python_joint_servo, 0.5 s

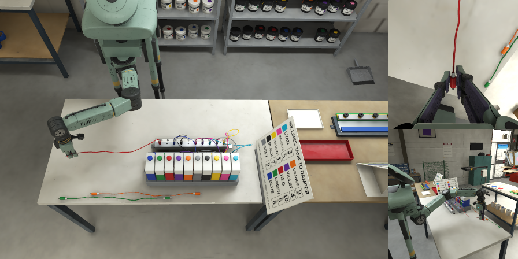R joints -20 112 84 77 -111 -96 10, 761 -230 142, 3 -8 -100, 94 35 0, 12. Torso joints 610. Base. Camera 1393 328 1434, -51 4 -86, 3 100 3
arm.servo_j([-0.342, 1.953, 1.460, 1.336, -1.936, -1.675, 0.167])
arm.gripper.move(0.012)
torso.move(0.610)
base.move(0.000, 0.000, 0.000)

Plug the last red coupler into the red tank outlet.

arm.servo_j([-0.343, 1.952, 1.459, 1.334, -1.937, -1.675, 0.168])
arm.gripper.move(0.000)
base.move(-0.003, -0.002, 0.001)
